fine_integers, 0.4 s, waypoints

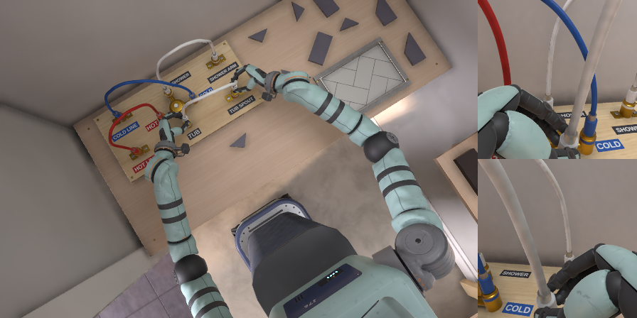R 654 -134 119, 15 74 -66, 98 -18 2, 13, tips 13 23 104, 19 48 105, 3 49 105. L 652 56 119, 13 -74 -66, -99 -16 -2, 13, tips 13 -24 104, 19 -49 106, 4 -50 105. Base. Camera 378 32 1147, 8 -5 -100, -54 -84 0
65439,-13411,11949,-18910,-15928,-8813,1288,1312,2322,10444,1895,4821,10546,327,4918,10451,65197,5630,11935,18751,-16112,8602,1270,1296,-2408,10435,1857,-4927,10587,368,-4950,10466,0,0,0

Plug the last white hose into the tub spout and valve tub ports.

65710,-13520,10871,-18681,-15396,-8413,10,1573,4025,9938,1736,3693,10084,355,4438,10239,65427,5857,10985,18431,-15602,8670,0,1593,-4168,9847,1713,-3653,10098,413,-4512,10241,10,2,0
